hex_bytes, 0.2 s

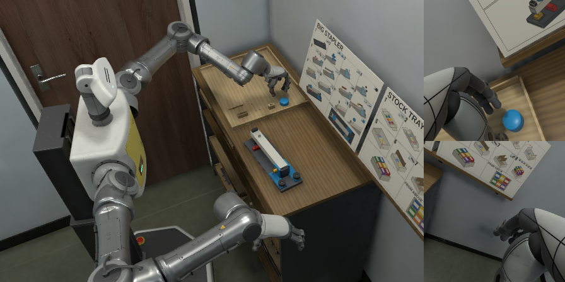R 30 1174 694, 0 100 0, 100 0 8, 104, tips 9 -10 133, 25 112 135, 7 113 135, -11 113 131. L 115 1344 1526, 0 100 -1, -84 0 -54, 39, tips 14 -23 134, 25 -78 136, 7 -78 136, -11 -44 71. Base. Camera 1428, -10 72 68, 99 13 0

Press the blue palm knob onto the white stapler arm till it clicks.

8008008008008008000008008008008008008008008008008008008007E77CA8E180A7F06EB9F8800800800800800800800800800800800800800800800
